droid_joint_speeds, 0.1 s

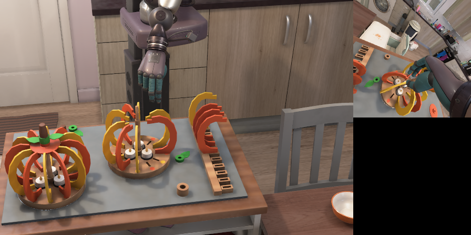R joints -26 36 -55 117 -71 -15 95, 529 -176 232, 10 -8 -99, 85 -51 12, 16, tips 15 31 124, 24 62 125, 6 62 125, -10 40 66, -22 39 59. Torso joints 820. Base. Camera 1829 -633 1076, -77 31 -56, 37 93 1

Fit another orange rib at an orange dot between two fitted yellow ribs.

[-0.04, 0.06, 0.41, -0.25, -1.06, 0.10, 1.10, 0.83, 0.000, 0.000, 0.000, 0.000, 0.000, 0.000, 0.000, 0.000, 0.000, 0.000, 0.000, 0.000, 0.000, 0.000, 0.000, 0.003, 0.000, 0.000, 0.00]
